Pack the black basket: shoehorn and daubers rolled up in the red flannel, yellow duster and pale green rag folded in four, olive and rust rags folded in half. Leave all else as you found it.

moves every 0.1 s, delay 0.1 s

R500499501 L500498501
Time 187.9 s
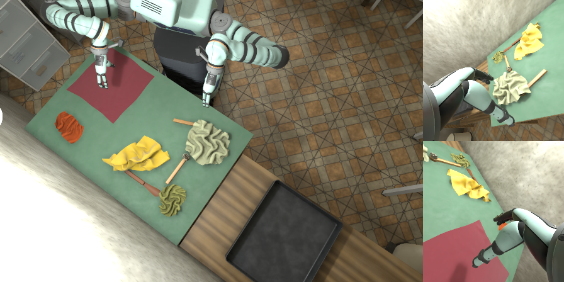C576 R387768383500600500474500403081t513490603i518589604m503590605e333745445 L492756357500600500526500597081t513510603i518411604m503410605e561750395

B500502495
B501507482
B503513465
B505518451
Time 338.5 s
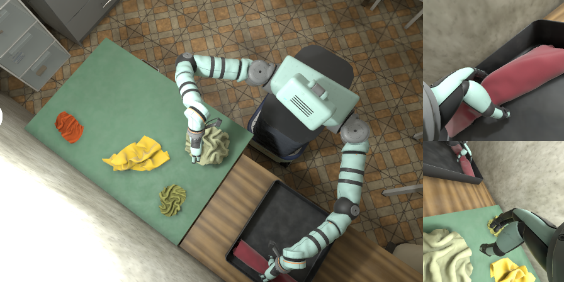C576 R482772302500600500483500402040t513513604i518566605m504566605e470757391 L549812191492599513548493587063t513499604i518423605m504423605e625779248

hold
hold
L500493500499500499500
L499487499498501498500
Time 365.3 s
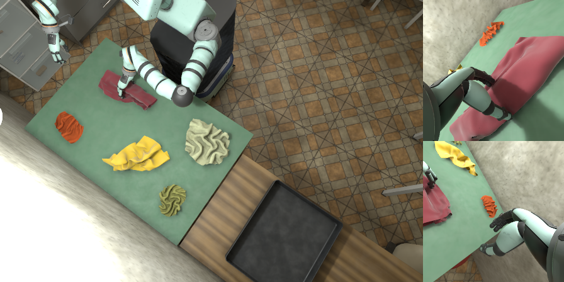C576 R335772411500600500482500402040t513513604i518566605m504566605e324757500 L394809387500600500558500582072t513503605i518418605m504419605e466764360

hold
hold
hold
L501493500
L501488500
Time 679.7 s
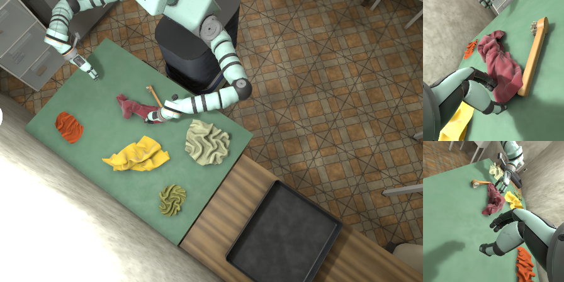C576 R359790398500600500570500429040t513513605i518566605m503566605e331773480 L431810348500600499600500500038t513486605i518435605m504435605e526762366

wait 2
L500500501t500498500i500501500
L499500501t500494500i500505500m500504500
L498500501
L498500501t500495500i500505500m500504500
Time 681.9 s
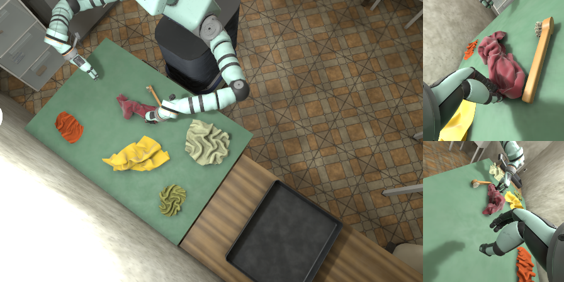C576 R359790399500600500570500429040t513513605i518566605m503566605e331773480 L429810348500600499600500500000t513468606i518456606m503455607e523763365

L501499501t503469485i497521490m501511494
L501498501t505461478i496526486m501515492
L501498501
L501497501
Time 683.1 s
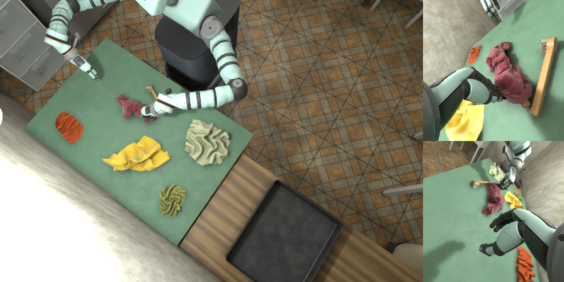C576 R359790398500600500570500429040t513513605i518566605m503566605e331773480 L425799351500600499600500500000t512467606i518458605m504458605e520759364

L491488509e489494498
L491489510
L490489511
L490490510
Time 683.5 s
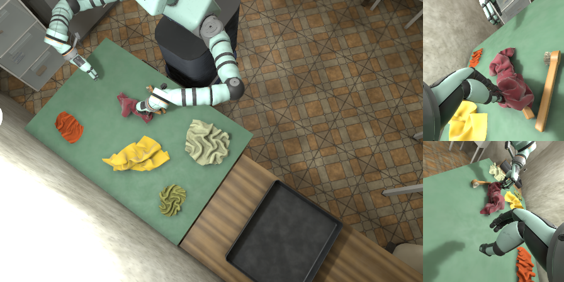C576 R359790398500600500570500429040t513513605i518566605m503566605e331773480 L421795355500600499600500500000t512467606i518458605m504458605e516756364

L489491510
L489493511
L489493511
L489494511
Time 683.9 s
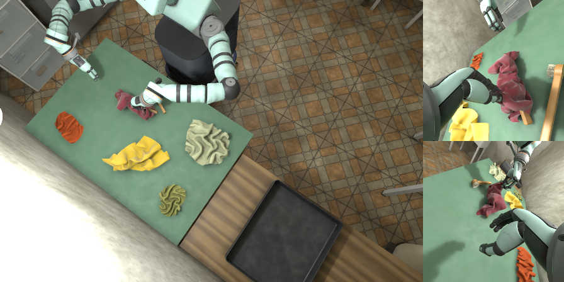C576 R359790398500600500570500429040t513513605i518566605m503566605e331773480 L416792359500600499600500500000t512467606i518458605m504458605e511755363

L489494511
L490494510
L494496506
L499498503
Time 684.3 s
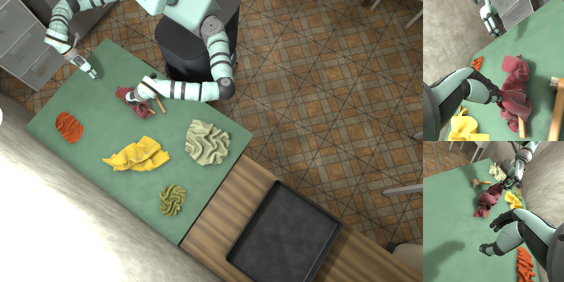C576 R359790398500600500570500429040t513513605i518566605m503566605e331773480 L411790363500600499600500500000t512467606i518458605m504457605e507754363

hold
hold
hold
hold
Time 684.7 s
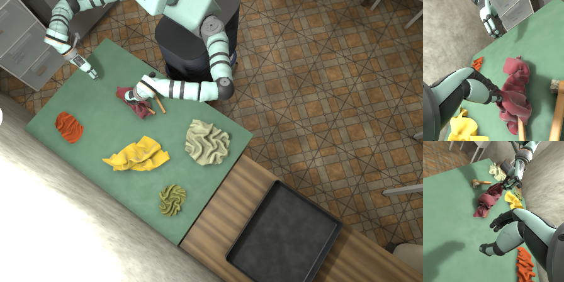C576 R359790398500600500570500429040t513513605i518566605m503566605e331773480 L411790364500600499600500500000t512467606i518458605m504457605e507754363

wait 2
L501493503
L501488506
L501486508
L501486508
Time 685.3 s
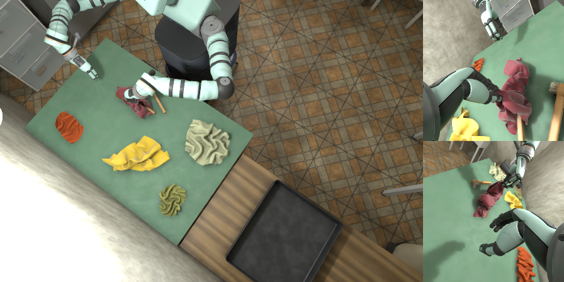C576 R359790398500600500570500429040t513513605i518566605m503566605e331773480 L411786365500600499600500500000t512467606i518458605m504457605e507752363

L500485508
L499485508
L499486508500500501500
L499486508500500502500
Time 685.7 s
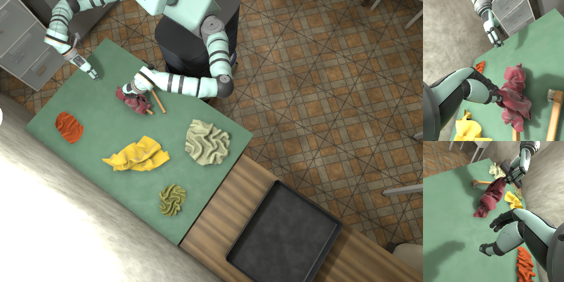C576 R359790398500600500570500429040t513513605i518566605m503566605e331773480 L410781369499600499600501500000t512467606i518458605m504457605e506750364

L498487508501500502500
L497487509501500502500
L497487509500500503500
L498488508
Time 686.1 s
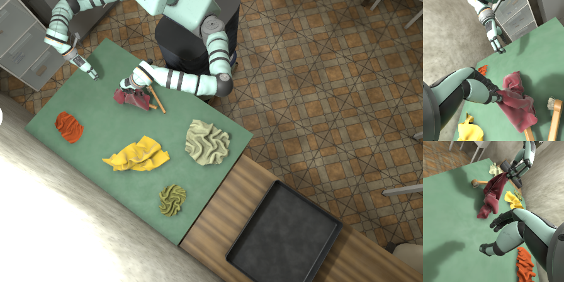C576 R359790398500600500570500429040t513513605i518566605m503566605e331773480 L409776372496600500600504500000t512467606i518458605m504457605e506748364

L499492505500500501500
hold
hold
hold
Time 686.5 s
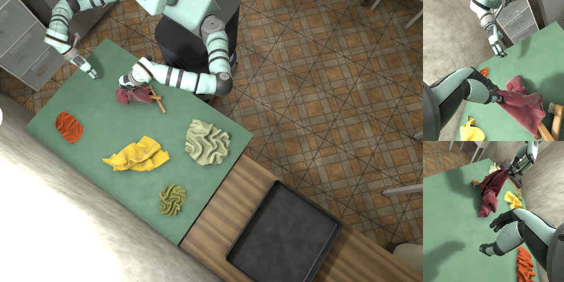C576 R359790398500600500570500429040t513513605i518566605m503566605e331773480 L408774373495600500600505500000t512467606i518458606m504457605e505747364

L501498501
hold
hold
hold
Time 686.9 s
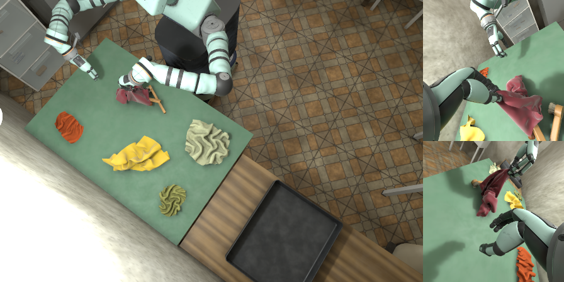C576 R359790398500600500570500429040t513513605i518566605m503566605e331773480 L409774373495600500600505500000t512467606i518458606m504457605e505747364

hold
hold
hold
hold
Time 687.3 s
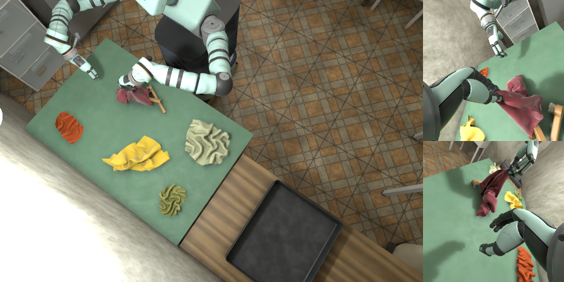C576 R359790398500600500570500429040t513513605i518566605m503566605e331773480 L409774373495600500600505500000t512467606i518458606m504457605e505747364

hold
R498498503 L495500502
R494498505 L489503502
R492499506 L487505503
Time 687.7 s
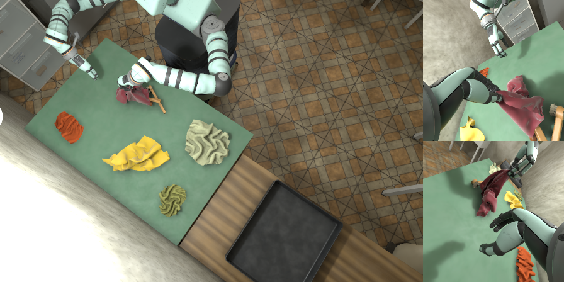C576 R357790399500600500570500429040t513513605i518566605m503566605e331773481 L406775373495600500600505500000t512467606i518458606m504457605e503747364

R493499505 L487505503
R493499505 L488504503
R493498505 L488505503500500499500
R493498505 L488506503
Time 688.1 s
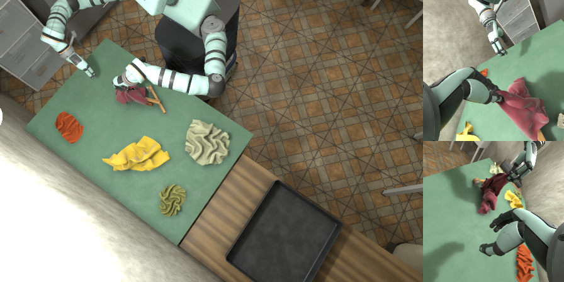C576 R354790401500600500570500429040t513513605i518566605m503566605e330773483 L400778374496600500600504500000t512467606i518458606m504457605e497748364

R494498505 L489507503e487502500
R495498505 L490507502499500500500
R496498504 L490507502
R496499503 L490509503500500499500
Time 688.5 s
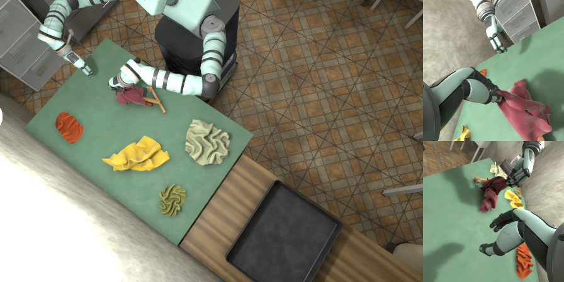C576 R351790403500600500570500429040t513513605i518566605m503566605e330773485 L395782375497600499600503500000t512467606i518458606m504457605e492749364

R496499503 L490509502
R496498504 L491509502
R497498504 L492508502
R497498504 L491508502500500500500
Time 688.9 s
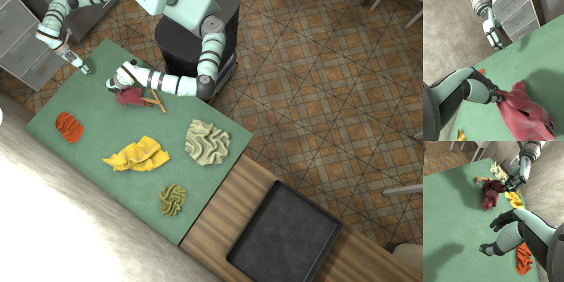C576 R349790404500600500570500429040t513513605i518566605m503566605e330773487 L390786376498600500600502500000t512467606i518458606m504457605e487751364

R496498503 L491509502
R496499503 L491510503500500499500
R497499504 L491509502
R497498504 L491509502
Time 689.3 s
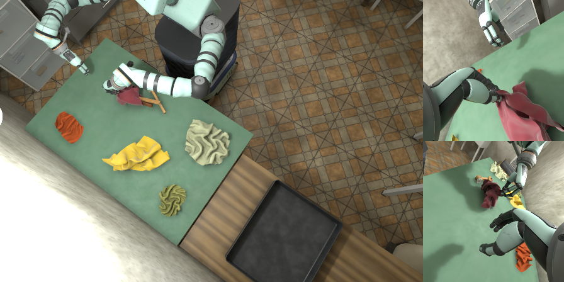C576 R347790405500600500570500429040t513513605i518566605m503566605e329773488 L386791376500600500600500500000t512467606i518458606m504457605e482753364

R497498503 L492508502499500500500
R498498502 L496505502
hold
hold
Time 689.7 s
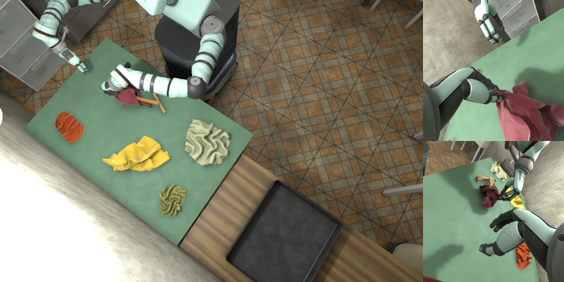C576 R346790406500600500570500429040t513513605i518566605m503566605e329773489 L383794377500600499600500500000t512467606i518458606m504457605e480755365

L501498500
hold
hold
hold
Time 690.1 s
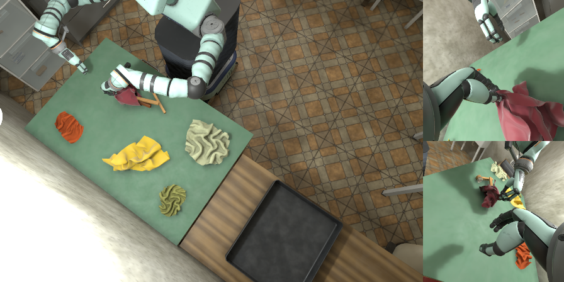C576 R346790406500600500570500429040t513513605i518566605m503566605e329773489 L383794377500600499600500500000t512467606i518458606m504457605e480755365

R502498500
hold
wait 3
L498503499
L495508497
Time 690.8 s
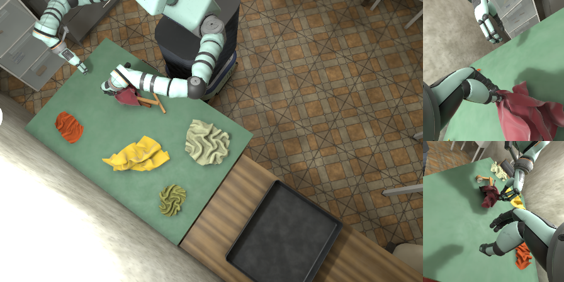C576 R346790406500600500570500429040t513513605i518566605m503566605e329773488 L383794376500600499600500500000t512467606i518458606m504457605e479755365

L494510497
L494510497
R502498501 L494509497
L494509497500500500500
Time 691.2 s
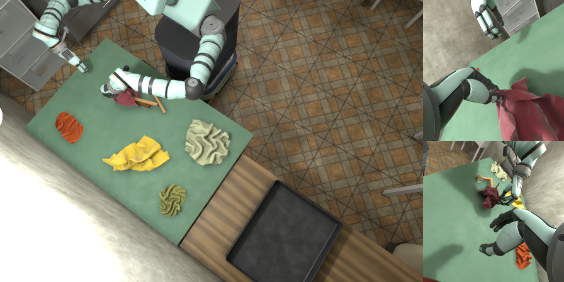C576 R346790406500600500570500429040t513513605i518566605m503566605e329773488 L380799375500600499600500500000t512467606i518458606m504457605e476758365

L497505498
hold
hold
hold
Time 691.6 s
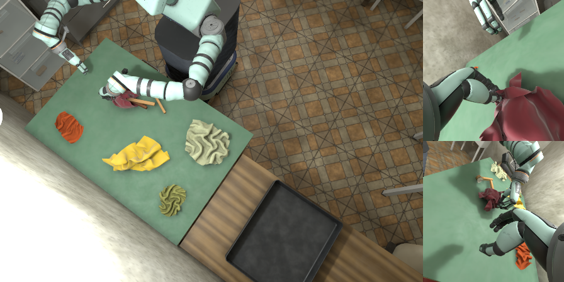C576 R346790406500600500570500429040t513513605i518566605m503566605e329773489 L379801374500600499600500500000t512467606i518458606m504457605e475760365

hold
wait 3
Lt505463480i496523487m500511494
Lt503477489i498511494m500502496
Lt501501497i499493499m499489499
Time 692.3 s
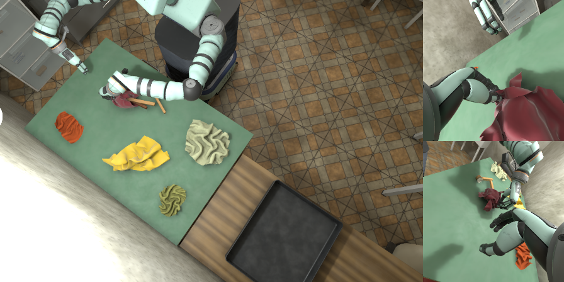C576 R346790406500600500570500429040t513513605i518566605m503566605e329773489 L379801374500600499600500500000t512467605i518457606m505456606e475760365

Lt501515499i500483500m498483500
Lt502518500i501483500m499484501
Li501486500
Lt500507500i500495500m500497500
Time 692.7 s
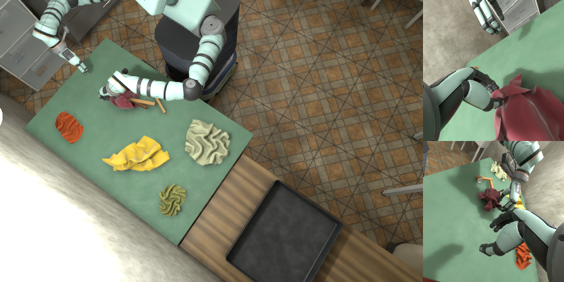C576 R346790406500600500570500429040t513513605i518566605m503566605e329773489 L379801374500600499600500500028t513481605i518440605m503439605e475760365

Lt500502500
hold
hold
Lt500499500
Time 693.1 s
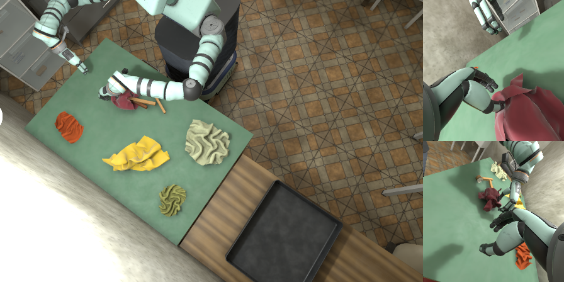C576 R346790406500600500570500429040t513513605i518566605m503566605e329773489 L379801374500600499600500500031t513483604i518439605m503439605e475760365

hold
hold
hold
hold
L501496500
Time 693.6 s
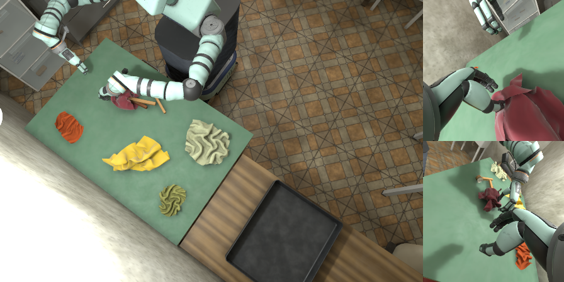C576 R346790406500600500570500429040t513513605i518566605m503566605e329773489 L379801374500600499600500500030t513482604i518439605m503439605e475760365

L501491500500499500500
L500482500500497500500
L502476498500494500500
L510476496500489500500
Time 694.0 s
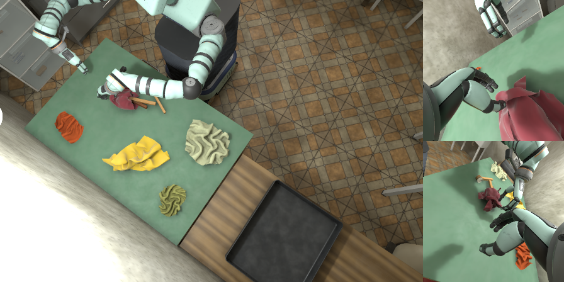C576 R346790406500600500570500429040t513513605i518566605m503566605e329773489 L378795373500600500600500505030t513482604i518439605m503439605e475756366

L518480494500486500500
L526487493500485500500
L532494493500484500500e527488497
L534498493500483500500e527489498
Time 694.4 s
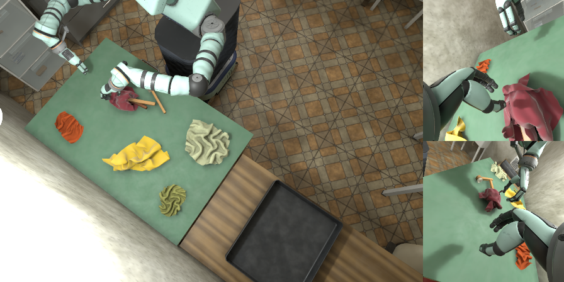C576 R346790406500600500570500429040t513513605i518566605m503566605e329773488 L389790370500600499596500528030t513482604i518439605m503439605e485749365

L534498493500483500500e527491499
L534497493500484500500e526491500
L535497493500484499500
L534498492501483499500
